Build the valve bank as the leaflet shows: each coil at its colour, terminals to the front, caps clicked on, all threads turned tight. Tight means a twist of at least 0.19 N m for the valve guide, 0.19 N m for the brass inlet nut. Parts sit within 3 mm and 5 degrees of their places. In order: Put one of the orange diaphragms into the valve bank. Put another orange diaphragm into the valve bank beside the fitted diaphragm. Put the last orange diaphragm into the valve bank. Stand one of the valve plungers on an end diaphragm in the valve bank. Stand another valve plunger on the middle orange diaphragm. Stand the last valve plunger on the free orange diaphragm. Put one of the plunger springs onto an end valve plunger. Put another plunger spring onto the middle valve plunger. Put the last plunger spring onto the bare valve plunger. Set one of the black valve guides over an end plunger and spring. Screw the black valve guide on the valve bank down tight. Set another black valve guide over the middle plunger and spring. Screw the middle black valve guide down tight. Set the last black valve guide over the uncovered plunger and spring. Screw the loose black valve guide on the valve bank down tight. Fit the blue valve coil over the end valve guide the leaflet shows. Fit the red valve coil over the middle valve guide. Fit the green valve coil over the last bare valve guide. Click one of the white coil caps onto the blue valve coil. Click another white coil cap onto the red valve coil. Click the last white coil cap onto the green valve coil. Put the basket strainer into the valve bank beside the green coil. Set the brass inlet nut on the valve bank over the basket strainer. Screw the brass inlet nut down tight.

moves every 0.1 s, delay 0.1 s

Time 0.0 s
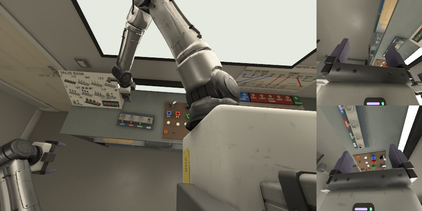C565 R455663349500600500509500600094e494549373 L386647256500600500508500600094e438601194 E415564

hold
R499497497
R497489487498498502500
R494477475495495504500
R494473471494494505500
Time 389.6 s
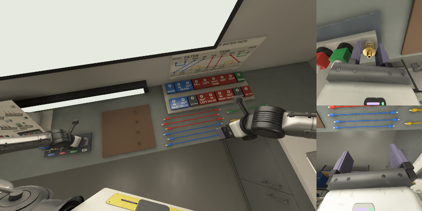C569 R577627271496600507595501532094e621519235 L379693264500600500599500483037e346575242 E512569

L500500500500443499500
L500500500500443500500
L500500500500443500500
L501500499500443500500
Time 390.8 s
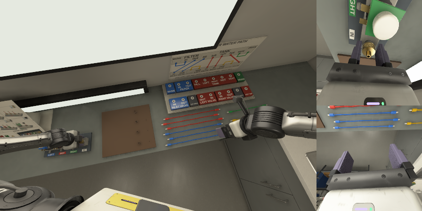C569 R577627271496600507595501532094e621519235 L379693264500600500481500598037e346575241 E512569

hold
hold
hold
hold
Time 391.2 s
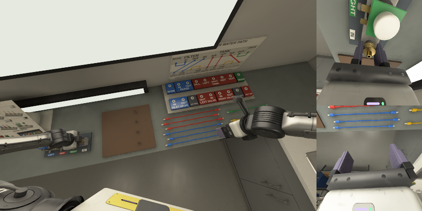C569 R577627271496600507595501532094e621519235 L379693264500600500481500598029e346575241 E512569

L500500501500504500500
L500500501500523500500
L500500501501543500500
L500500501500554500500
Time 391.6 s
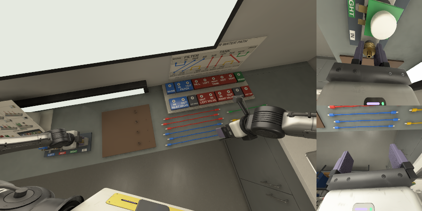C569 R577627271496600507595501532094e621519235 L379693264500600500493501600029e346575241 E512569

L500500501500557500500
L500500501500557500500
L500500501500557500500
L500500501500557500500
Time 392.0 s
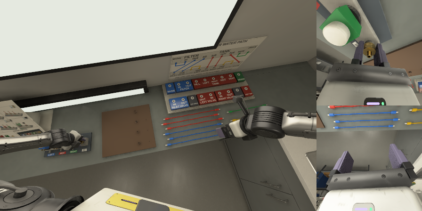C569 R577627271496600507595501532094e621519235 L379693264500600500566500576029e346575242 E512569

L500500501500557500500
L500500501500557500500
L500500501500557500500
L500500501500557500500
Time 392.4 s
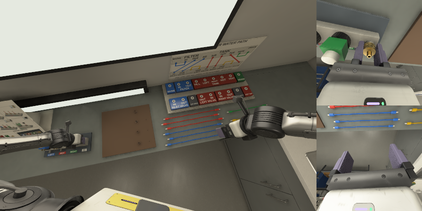C569 R577627271496600507595501532094e621519235 L379693264500600500599500515029e346575242 E512569

L500500501500557500500
L500500501500557500500
L500500501500557500500
L500500501500558500500
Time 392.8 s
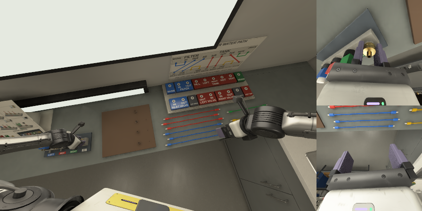C569 R577627271496600507595501532094e621519235 L379693264500600500579500439029e346575242 E512569

L500500501500558500500
L500500501500557500500
L500500501500557500500
L500500501500557500500
